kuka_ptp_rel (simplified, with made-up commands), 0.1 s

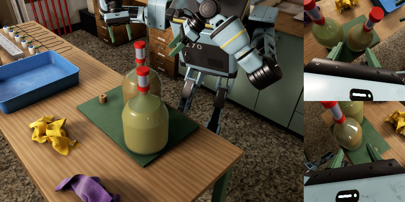R joints 36 82 30 135 -70 81 2, 382 -307 328, 43 48 -77, 74 -68 -1, 70. L joints 112 17 -48 117 -101 96 29, 440 -25 361, 29 -57 -77, -89 -46 0, 70. Torso joints 360. Base. Camera 1325 372 837, -70 -39 -60, -48 88 -2

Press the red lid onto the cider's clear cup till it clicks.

END
